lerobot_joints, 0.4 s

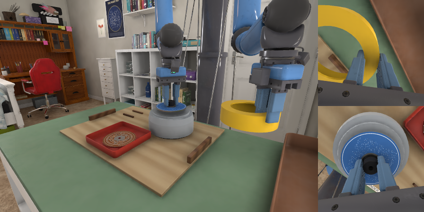R joints -42 19 76 0 -95 166, 430 104 121, 0 0 -100, 83 -56 0, 26. L joints 28 8 95 0 -103 -66, 442 406 141, 0 0 -100, 62 79 0, 25. Torso joints 818. Base. Camera 905 463 295, -71 -63 -31, -65 76 -2
{"right_j1.pos": -42.4, "right_j2.pos": 19.2, "right_j3.pos": 76.1, "right_j4.pos": 0.0, "right_j5.pos": -95.3, "right_j6.pos": 166.3, "right_grip.pos": 28, "left_j1.pos": 27.8, "left_j2.pos": 8.4, "left_j3.pos": 94.6, "left_j4.pos": 0.0, "left_j5.pos": -102.8, "left_j6.pos": -65.8, "left_grip.pos": 27, "t1.pos": 818.4, "forward.pos": 0.0, "left.pos": 0.0, "turn_left.pos": 0.0}

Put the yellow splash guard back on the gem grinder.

{"right_j1.pos": -42.4, "right_j2.pos": 19.3, "right_j3.pos": 75.9, "right_j4.pos": 0.0, "right_j5.pos": -95.2, "right_j6.pos": 166.8, "right_grip.pos": 53, "left_j1.pos": 27.8, "left_j2.pos": 8.5, "left_j3.pos": 94.5, "left_j4.pos": 0.1, "left_j5.pos": -102.9, "left_j6.pos": -65.8, "left_grip.pos": 0, "t1.pos": 818.4, "forward.pos": 0.0, "left.pos": -0.1, "turn_left.pos": 0.0}
